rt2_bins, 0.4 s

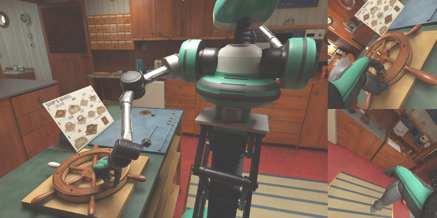R 595 14 471, 0 0 -100, 100 0 0, 96, tips 15 -12 123, 21 106 124, 4 106 125, -13 107 122, -28 104 102. L -440 355 74, -1 10 -100, -26 -96 -9, 28, tips 14 -26 124, 25 -69 125, 7 -70 126, -10 -41 58, -21 -38 54. Base. Camera -876 -70 558, 85 40 -34, 42 -91 -2

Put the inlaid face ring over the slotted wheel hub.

0 128 128 128 128 128 128 0 128 128 128 128 128 128 128 128 128 128 128 128 128 128 128 128 128 128 127 128 128 165 126 149 134 130 116 131 129 115 132 128 128 128 128 128 128 128 128 128
